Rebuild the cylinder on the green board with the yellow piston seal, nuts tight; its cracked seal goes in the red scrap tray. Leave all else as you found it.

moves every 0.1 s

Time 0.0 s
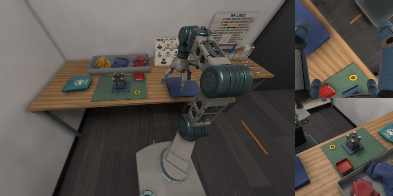C550 R546600378500600500402500482160t500407658i593500658m500593658r407500658e555544307

Rt500501500i499500500m500499500r501500500
R500499500t500512500i488500500m500488500r512500500
R500498500
R500498500t500511499i489500499m500489499r511500499
Rt500510499i490500499m500490499r510500499
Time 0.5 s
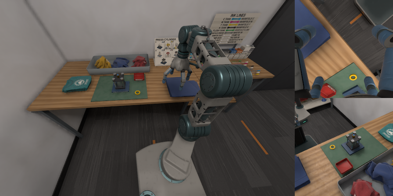C550 R546600378500600500402500482141t500420657i580500658m500580658r420500658e555544307

R500499500t500511500i489500500m500489500r511500500
Rt500513500i488500500m500488500r512500500
Rt500513500i488500500m500488500r512500500
Rt500512500i488500500m500488500r512500500
R500498500t500505500i490500500m500490500r510500500
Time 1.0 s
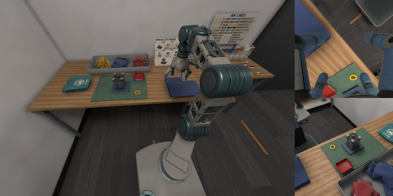C550 R546599378500600500402500482105t500439657i563500658m500563658r437500658e555544307

R500491500t500504500i495500500m500495500r505500500e497491500
R500482500e498482500
R499476500t500507500i493500500m500493500r507500500e499478500
R500475500t500503500i495500500m500495500r505500500e499479501
R500478500t500499500i499500500m500499500r501500500e499479501
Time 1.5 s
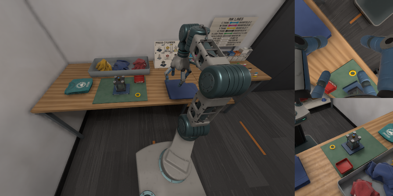C550 R546598378500600500402500482092t500445657i556500658m500556658r444500658e554544307

R500484500e501479500
Re501488500
hold
R500500500i501500500m500501500r499500500
hold
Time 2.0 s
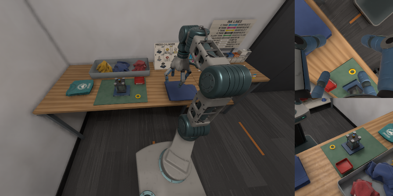C550 R546599378500600500402500482097t500442657i558500658m500558658r442500658e555544307

hold
hold
B503500503
B511500511
B523500523
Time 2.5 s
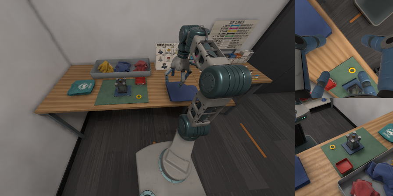C550 R546599378500600500402500482097t500442657i558500658m500558658r442500658e555544306

B535501534
R498501502 B545502544
B552502551
B558503555
B561503559
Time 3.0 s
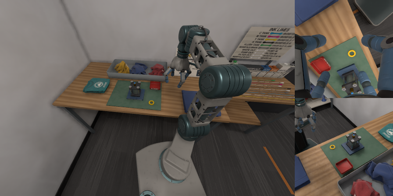C550 R545599378500600500402500482097t500442657i558500658m500558658r442500658e556544303

R499500501 B562504559
B561503557
B557503552
B550502547
B541502539
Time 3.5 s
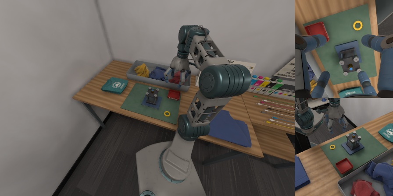C550 R545599378500600500402500482097t500442657i558500658m500558658r442500658e556544304

B531501529
R501499498 B520501518
R502499498
hold
hold
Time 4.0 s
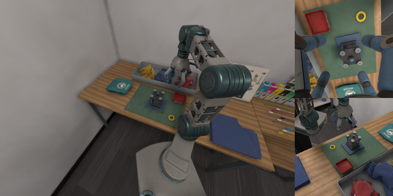C550 R546599378500600500402500482097t500442657i558500658m500558658r442500658e554544307

hold
hold
hold
hold
hold
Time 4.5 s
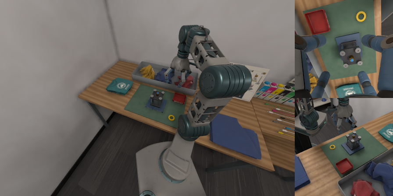C550 R546599378500600500402500482097t500442657i558500658m500558658r442500658e554544307

hold
R498501500500502500500
R493505501500506500500
R486510501500512500500e501500502
R479514500500518500500e502500503
R475518499500523500500e501500503
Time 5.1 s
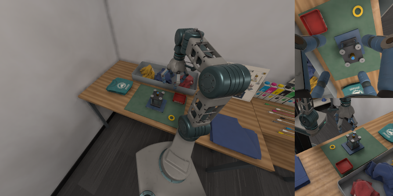C550 R540603378500600500400500498097t500442657i558500658m500558658r442500658e554544308

R471520497500525500500e500501503
R471520495500525501500e500501502
R475518494500523501500e499501501
R479515494500520501500e499500501
R485511495500514500500e500500501
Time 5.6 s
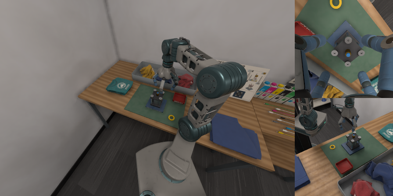C550 R527612376500600500407500538097t500442657i558500658m500558658r442500658e553544309

R492506497500508500500
hold
hold
R500500499
hold
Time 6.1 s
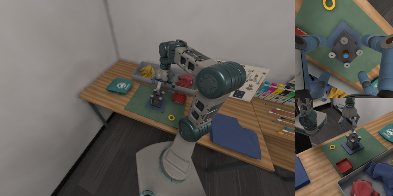C550 R524615375500600500412500547097t500442657i558500658m500558658r442500658e554544309

Rt500502500i498500500m500498500r502500500
R497501501500516500500t500512500i488500500m500488500r512500500
R494503502500537501500
R491504503500550501500t500512500i488500500m500488500r512500500
R490504503500554500500t500512500i488500500m500488500r512500500
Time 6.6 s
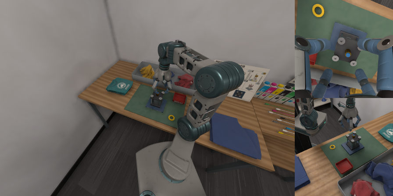C550 R522616375500600500441500581075t500454657i547500658m500547658r453500658e552544310

R490504503500554500500t500512500i488500500m500488500r512500500
R490504502500554500500t500512500i487500500m500487500r513500500
R491504502500554500500t500512500i487500500m500487500r513500500
R491504502500554500500t500512500i487500500m500487500r513500500e494500504
R491504503500554500500t500512500i487500500m500487500r513500500
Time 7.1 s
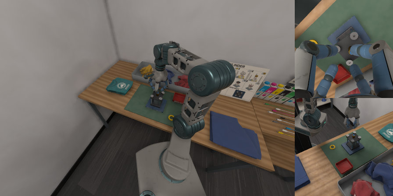C550 R517618377500600500537500593037t500473658i529500658m500529658r471500658e547544312

R491503503500554501500t500512500i487500500m500487500r513500500
R490504502500554501500t500511500i487500500m500487500r513500500
R490504502500554500500t500504498i494500497m500494497r506500497
R490504503500554500500t500502499i497500499m500497499r503500499
R490504503500554500500t500503499i496500498m500495498r505500498
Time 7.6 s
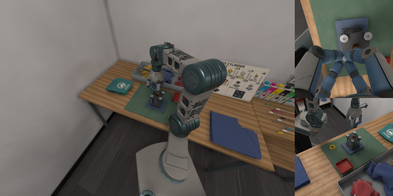C550 R512620378499600500598501519011t500485656i515500656m500515656r485500656e541544313

R490504502500554500500t500508498i489500496m500489496r511500496
R491503502500553500500t500511495i483500492m500483492r517500492e491500502
R493502501500538500500t500498501i502500501m500502501r498500501
R497501501500517500500t500501500i499500500m500499500r501500500
Rt500498501i502500501m500502501r498500501
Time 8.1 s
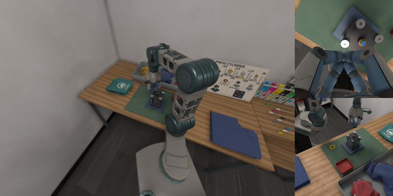C550 R508622379500600500585500447006t500487657i512500656m500512657r488500657e537544314

Rt500502499i497500499m500497499r503500499
hold
R501503500t500505497i492500496m500492496r508500496
R501513503t500503499i495500498m500495498r505500498
R502522504500501500500t500501500i498500499m500497499r503500499
R501525503t500501500i498500499r502500499
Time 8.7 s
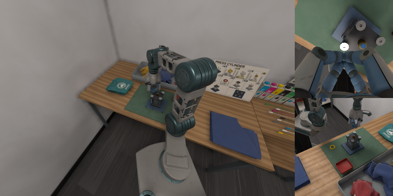C550 R508627380500600500585500447004t500488657i511500656m500512657r489500657e536544316

R501523501t500499501i501500501m500501501r499500501
R500517500
R500511500
R500507500
R500506500
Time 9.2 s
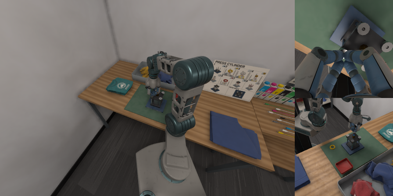C550 R508635380500600500585500447007t500487658i513500658m500513658r487500658e535544318

R500506500
R500506500
R500506500
R500505500
hold
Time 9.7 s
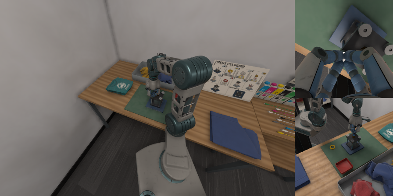C550 R508638380500600500585500447007t500487658i513500658m500513658r487500658e535545319

hold
R500502500
R500504500
R500503500
Rt500501500
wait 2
R500504500
